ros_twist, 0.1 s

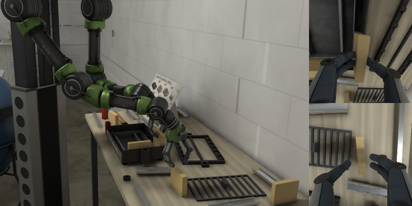R 691 9 123, 21 -15 -97, -58 -81 0, 43, tips 0 -31 145, 12 30 147, -12 30 147. L 453 248 121, 8 11 -99, 62 77 14, 17, tips 0 16 144, 12 -17 145, -12 -17 145. Base. Camera 1299 -1154 728, -51 82 -26, 84 54 2

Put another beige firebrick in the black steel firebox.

right_twist: {linear: {x: 0.000, y: 0.000, z: 0.000}, angular: {x: 0.00, y: 0.00, z: 0.00}}
right_gripper: {position: 0.043}
right_thumb: {thumb_x: 0.000, thumb_y: 0.000, thumb_z: 0.000}
right_index: {index_x: 0.000, index_y: 0.000, index_z: 0.000}
right_middle: {middle_x: 0.000, middle_y: 0.000, middle_z: 0.000}
left_twist: {linear: {x: 0.000, y: 0.000, z: 0.000}, angular: {x: 0.00, y: 0.00, z: 0.00}}
left_gripper: {position: 0.001}
left_thumb: {thumb_x: 0.000, thumb_y: 0.000, thumb_z: 0.000}
left_index: {index_x: 0.000, index_y: 0.000, index_z: 0.000}
left_middle: {middle_x: 0.000, middle_y: 0.000, middle_z: 0.000}
cmd_vel: {linear: {x: 0.000, y: 0.000}, angular: {z: 0.00}}
